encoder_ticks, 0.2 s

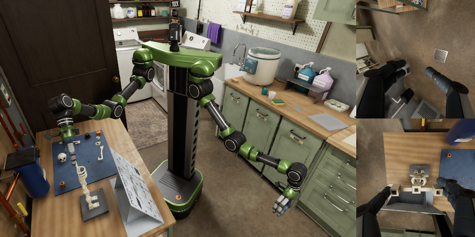R joints -8 69 60 33 -96 131, 794 -68 405, 16 0 -99, -39 -92 -6, 95, tips 0 -57 145, 12 51 147, -12 59 146. L joints 76 45 55 0 -90 -103, 330 834 102, 60 -17 -78, -65 46 -60, 40, tips 0 29 146, 12 -28 147, -12 -28 147. Torso joints 576. Base. Camera 1125 692 1069, -71 -43 -55, -52 85 2
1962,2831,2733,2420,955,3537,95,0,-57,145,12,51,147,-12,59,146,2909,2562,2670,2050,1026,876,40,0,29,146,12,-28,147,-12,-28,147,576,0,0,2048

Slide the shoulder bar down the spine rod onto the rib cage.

1964,2903,2570,2425,957,3556,77,0,-42,145,12,45,147,-12,41,147,2909,2561,2671,2051,1026,875,40,0,28,146,12,-28,147,-12,-27,147,576,0,0,2048
